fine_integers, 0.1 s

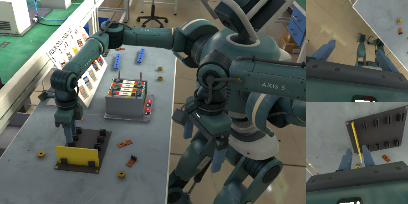R 561 -137 140, 1 1 -100, -51 -86 -1, 28. L 328 257 330, 0 0 -100, 0 -100 0, 110. Base. Camera 676 678 824, -37 -73 -57, -90 43 4
56098,-13678,14009,-30209,8282,-96,2808,32824,25674,32994,31413,23,11,11000,0,0,0

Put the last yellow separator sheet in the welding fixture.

55356,-13024,12745,-30209,8296,-25,2808,32835,25657,32993,31412,26,13,11000,2,-7,-4
